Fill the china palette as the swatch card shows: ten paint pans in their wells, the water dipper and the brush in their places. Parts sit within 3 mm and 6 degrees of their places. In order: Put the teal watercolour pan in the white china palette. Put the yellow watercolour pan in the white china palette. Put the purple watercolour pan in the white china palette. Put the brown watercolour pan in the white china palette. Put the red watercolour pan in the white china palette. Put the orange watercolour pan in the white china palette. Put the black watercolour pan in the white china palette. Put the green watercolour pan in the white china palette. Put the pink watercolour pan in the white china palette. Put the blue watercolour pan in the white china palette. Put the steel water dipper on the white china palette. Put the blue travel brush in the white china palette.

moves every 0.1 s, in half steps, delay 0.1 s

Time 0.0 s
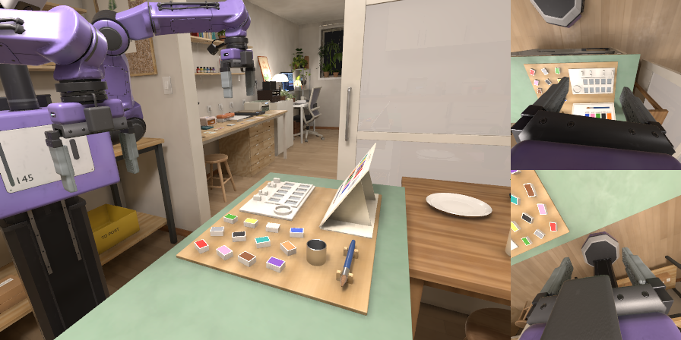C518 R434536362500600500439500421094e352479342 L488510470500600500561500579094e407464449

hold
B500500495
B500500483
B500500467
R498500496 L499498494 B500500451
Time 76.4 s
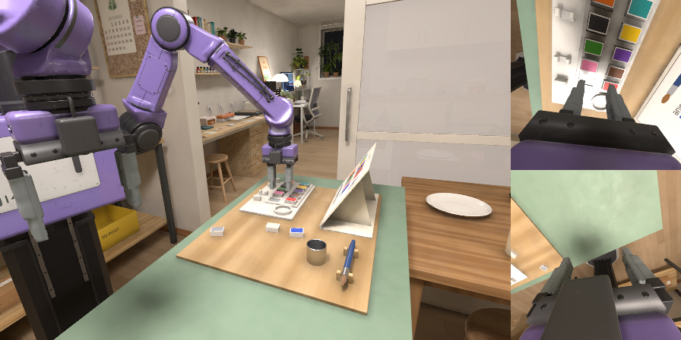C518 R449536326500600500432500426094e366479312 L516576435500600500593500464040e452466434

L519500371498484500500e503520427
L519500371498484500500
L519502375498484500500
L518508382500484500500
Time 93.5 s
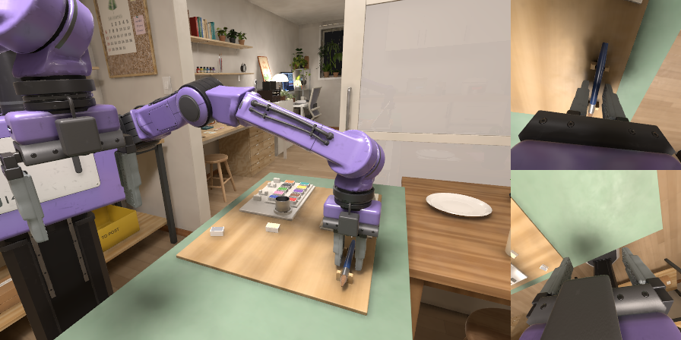C518 R449536326500600500432500426094e366480312 L543586364500600500590500456020e472508404

L498498500500500500493
hold
L500500500500500500495
hold
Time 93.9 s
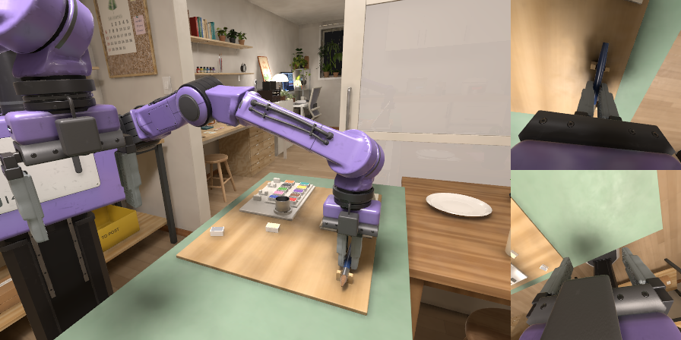C518 R449536326500600500432500426094e366480312 L542586364500600500590500456011e472508404

hold
hold
L500482502500500500496
L495466507
L476448525
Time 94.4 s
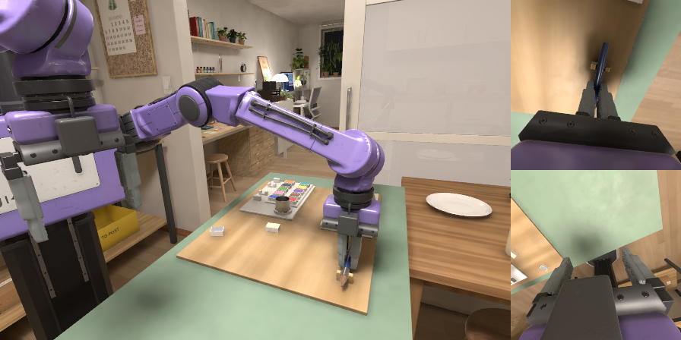C518 R449536326500600500432500426094e366480312 L543585365500600500590500456011e471506404

L451444547500498500500e451398509
L431450573e435380517
L421462595
L423476609
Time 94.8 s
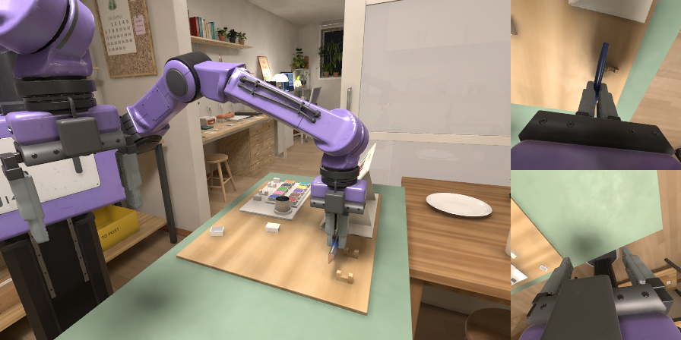C518 R449536326500600500432500426094e366479312 L534576373501600499590499457011e462487407

L430486618
L440492623
L447496628e463444552
L453498630
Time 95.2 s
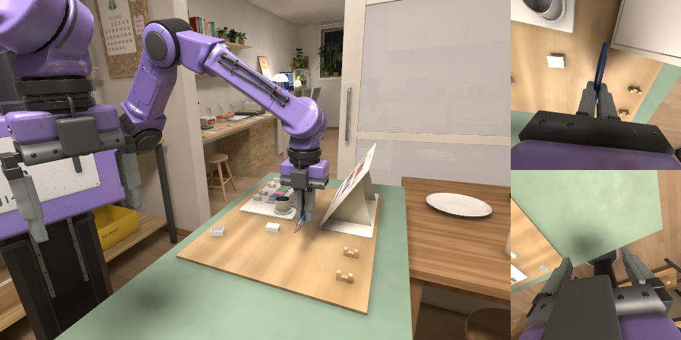C518 R449536326500600500432500426094e366479312 L523573394501600499590499457011e453473417

L457500631
L463500632
L465500632
L468500634e482476560
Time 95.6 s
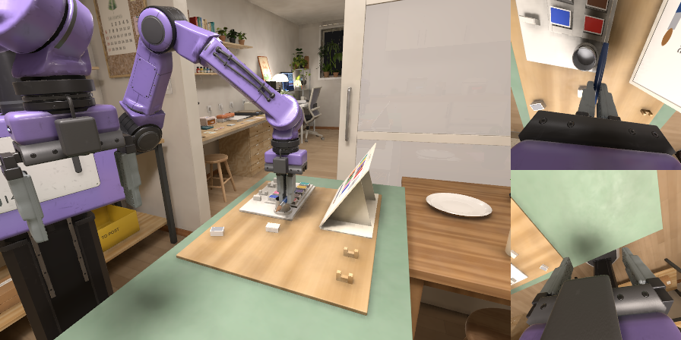C518 R449536326500600500432500426094e366479312 L516573418501600499590499457011e450466428

L467502632e484480558
L467502632e488486558
L469506632e493490549
L473512627e501498526
